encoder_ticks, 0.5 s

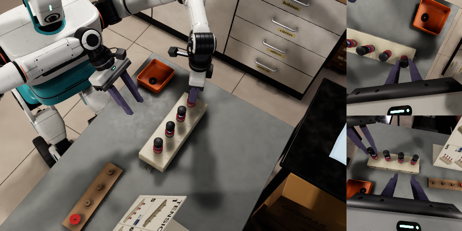R joints 131 11 -91 102 -83 78 76, 439 66 157, 54 18 -82, 32 -95 0, 46. L joints 129 39 -114 78 -62 98 79, 504 267 111, 0 0 -100, -70 72 0, 29. Torso joints 200. Base. Camera 957 -275 1135, -36 36 -86, 63 77 6
3536,2176,1008,3212,1101,2935,2908,46,3513,2492,755,2936,1345,3168,2949,29,200,0,0,2048

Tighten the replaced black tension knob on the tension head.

3537,2176,1008,3211,1102,2935,2908,46,3461,2505,843,2935,1295,3210,2226,19,199,0,0,2048
